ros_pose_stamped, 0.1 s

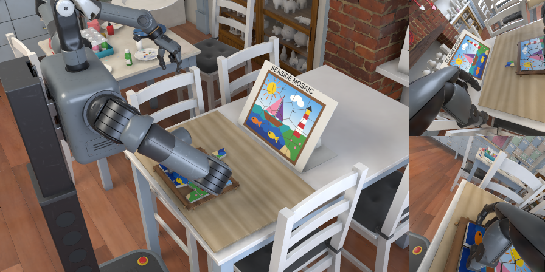R 304 76 765, -10 2 -99, 17 99 0, 26, tips 17 17 108, 27 76 109, 6 44 64, -13 42 56. L 475 352 1018, -1 0 -100, -71 70 0, 30, tips 16 -15 124, 26 -78 125, 6 -44 75, -13 -40 66. Base. Camera -150 -1223 1903, 35 73 -59, 88 -47 -6
right_pose: {position: {x: 0.3038, y: 0.0761, z: 0.7650}, orientation: {x: -0.086, y: -0.995, z: -0.006, w: 0.052}}
right_gripper: {position: 0.0260}
right_thumb: {thumb_x: 0.0165, thumb_y: 0.0174, thumb_z: 0.1079}
right_index: {index_x: 0.0266, index_y: 0.0757, index_z: 0.1094}
right_middle: {middle_x: 0.0056, middle_y: 0.0441, middle_z: 0.0636}
right_ring: {ring_x: -0.0135, ring_y: 0.0419, ring_z: 0.0564}
left_pose: {position: {x: 0.4751, y: 0.3518, z: 1.0177}, orientation: {x: 0.385, y: -0.923, z: -0.001, w: 0.002}}
left_gripper: {position: 0.0296}
left_thumb: {thumb_x: 0.0163, thumb_y: -0.0147, thumb_z: 0.1237}
left_index: {index_x: 0.0264, index_y: -0.0781, index_z: 0.1252}
left_middle: {middle_x: 0.0056, middle_y: -0.0437, middle_z: 0.0749}
left_ring: {ring_x: -0.0131, ring_y: -0.0403, ring_z: 0.0663}
base: {forward: 0.0000, left: 0.0000, turn_left: 0.000}

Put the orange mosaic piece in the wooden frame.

right_pose: {position: {x: 0.3042, y: 0.0762, z: 0.7601}, orientation: {x: -0.086, y: -0.995, z: -0.006, w: 0.051}}
right_gripper: {position: 0.0114}
right_thumb: {thumb_x: 0.0180, thumb_y: 0.0244, thumb_z: 0.1067}
right_index: {index_x: 0.0266, index_y: 0.0676, index_z: 0.1071}
right_middle: {middle_x: 0.0056, middle_y: 0.0441, middle_z: 0.0635}
right_ring: {ring_x: -0.0133, ring_y: 0.0419, ring_z: 0.0563}
left_pose: {position: {x: 0.4751, y: 0.3521, z: 1.0178}, orientation: {x: 0.385, y: -0.923, z: -0.001, w: 0.002}}
left_thumb: {thumb_x: 0.0163, thumb_y: -0.0149, thumb_z: 0.1237}
left_index: {index_x: 0.0262, index_y: -0.0780, index_z: 0.1252}
left_middle: {middle_x: 0.0056, middle_y: -0.0437, middle_z: 0.0750}
left_ring: {ring_x: -0.0133, ring_y: -0.0403, ring_z: 0.0663}
